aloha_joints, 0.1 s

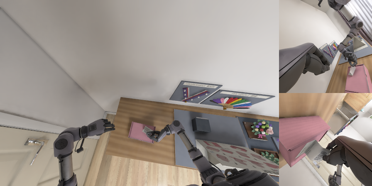R joints -18 15 95 93 -86 155, 283 -113 914, 59 81 -3, -78 55 -30, 0, tips 15 51 122, 22 60 124, 5 45 63, -12 43 56, -28 40 51. L joints -1 21 121 95 -87 -60, 362 111 1104, 0 -62 -79, 0 79 -62, 0, tips 15 -41 124, 21 -51 126, 5 -49 125, -12 -42 60, -27 -38 55. Torso joints 786. Base. Camera 223 -21 1722, 46 -15 -87, -32 -95 0
[-0.020, 0.371, 2.112, 1.663, -1.512, -1.053, 0.00, 0.015, -0.041, 0.124, 0.021, -0.051, 0.126, 0.005, -0.049, 0.125, -0.012, -0.042, 0.060, -0.027, -0.038, 0.055, -0.317, 0.264, 1.666, 1.631, -1.501, 2.701, 0.00, 0.015, 0.051, 0.122, 0.022, 0.060, 0.124, 0.005, 0.045, 0.063, -0.012, 0.043, 0.056, -0.028, 0.040, 0.051, 0.786, 0.000, 0.000, 0.000]

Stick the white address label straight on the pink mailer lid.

[-0.021, 0.372, 2.112, 1.664, -1.511, -1.053, 0.00, 0.016, -0.044, 0.123, 0.021, -0.048, 0.124, 0.005, -0.048, 0.125, -0.011, -0.042, 0.060, -0.027, -0.039, 0.055, -0.266, 0.234, 1.643, 1.593, -1.523, 2.732, 0.00, 0.016, 0.058, 0.119, 0.021, 0.052, 0.121, 0.005, 0.045, 0.063, -0.012, 0.043, 0.056, -0.028, 0.040, 0.051, 0.786, -0.015, -0.003, -0.012]
